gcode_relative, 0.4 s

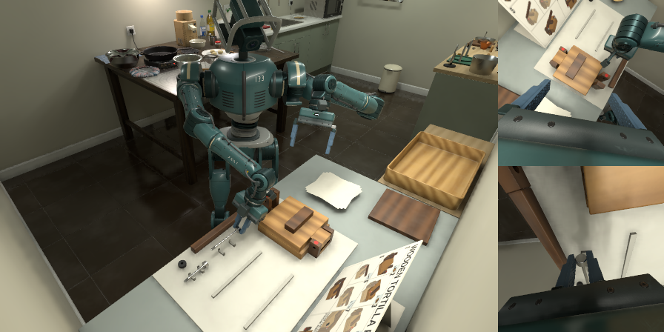R 562 -26 66, 8 -36 -93, 69 69 -21, 21. L 426 213 303, 46 -21 -86, -43 -90 0, 110. Base. Camera 1244 -28 824, -81 4 -59, 4 100 1

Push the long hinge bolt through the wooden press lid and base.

T1 G91 G1 X0.0 Y-0.3 Z15.2 A0.0 B0.0 C0.0 S16.5
